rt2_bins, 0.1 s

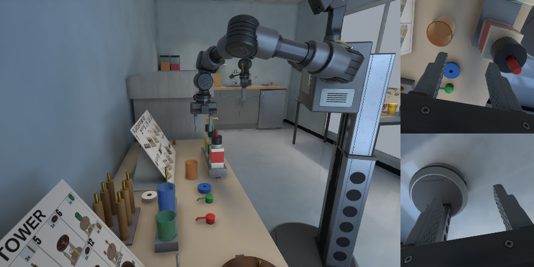R 452 -311 300, 0 0 -100, 14 -99 0, 64. L 573 260 225, 0 0 -100, -91 -41 0, 50. Base. Camera 331 1155 486, 26 -92 -29, -96 -27 -1

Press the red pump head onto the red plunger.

0 128 128 128 128 128 128 106 124 144 121 128 128 149 139 128 128 128
